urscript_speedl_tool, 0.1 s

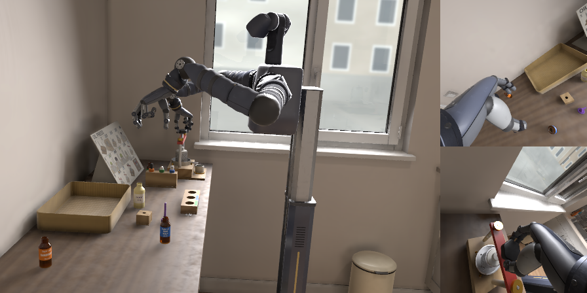R -175 440 2294, -1 100 0, 73 1 69, 44, tips 15 17 124, 24 76 125, 6 76 125, -10 43 56, -22 42 51. L -213 268 1464, 0 100 0, 100 0 2, 73, tips 15 -3 125, 24 -91 126, 7 -91 125, -10 -40 66, -22 -39 59. Base. Camera 682, 1 22 98, 100 -6 0

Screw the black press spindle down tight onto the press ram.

speedl(in_tool([0.000, 0.000, 0.000, 0.00, 0.00, 0.00]), a=5) # right
rq_move(121) # right
set_thumb([-0.006, -0.032, 0.000]) # right
set_index([0.003, 0.028, -0.002]) # right
set_middle([0.000, 0.030, 0.001]) # right
set_ring([0.000, 0.000, 0.000]) # right
set_little([0.000, 0.000, 0.000]) # right
speedl(in_tool([0.000, 0.000, 0.000, 0.00, 0.00, 0.00]), a=5) # left
rq_move(60) # left
set_thumb([0.000, 0.000, 0.000]) # left
set_index([0.000, 0.000, 0.000]) # left
set_middle([0.000, 0.000, 0.000]) # left
set_ring([0.000, 0.000, 0.000]) # left
set_little([0.000, 0.000, 0.000]) # left
set_base([0.000, 0.000, 0.00])
